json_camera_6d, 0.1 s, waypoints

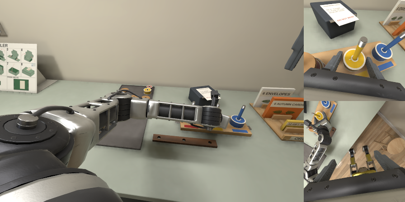R 256 -36 173, 0 83 56, 67 41 -61, 110. L 276 77 616, 46 14 88, 82 32 -48, 68. Base. Head 48 34. Camera 448, 0 -83 -56
{"right": {"position": [0.256, -0.036, 0.173], "rotation": [0.739, -0.377, 0.559, 0.674, 0.414, -0.612], "gripper": 0.110}, "left": {"position": [0.276, 0.077, 0.616], "rotation": [0.347, -0.937, -0.035, 0.819, 0.321, -0.476], "gripper": 0.068}, "base": [0.000, 0.000, 0.000], "head": [0.832, 0.593]}

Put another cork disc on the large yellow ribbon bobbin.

{"right": {"position": [0.255, -0.035, 0.174], "rotation": [0.740, -0.376, 0.558, 0.673, 0.413, -0.613], "gripper": 0.110}, "left": {"position": [0.252, 0.031, 0.553], "rotation": [0.347, -0.937, -0.034, 0.819, 0.320, -0.476], "gripper": 0.068}, "base": [0.000, 0.000, 0.000], "head": [0.820, 0.591]}
